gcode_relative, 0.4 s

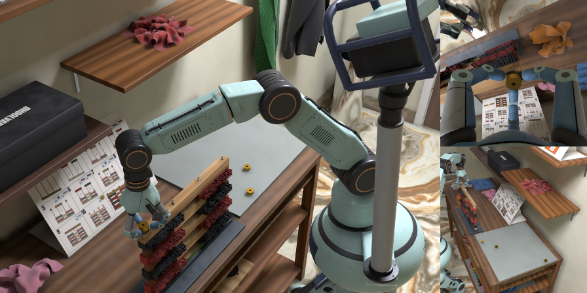R 516 261 286, 0 1 -100, 98 21 0, 32, tips 0 -24 132, 21 12 132, -21 12 133. Base. Camera 183 1177 1289, 12 -78 -61, -99 -14 -1

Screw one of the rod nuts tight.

G91 G1 X0.0 Y0.0 Z0.0 A-0.4 B-0.5 C47.9 S31.5
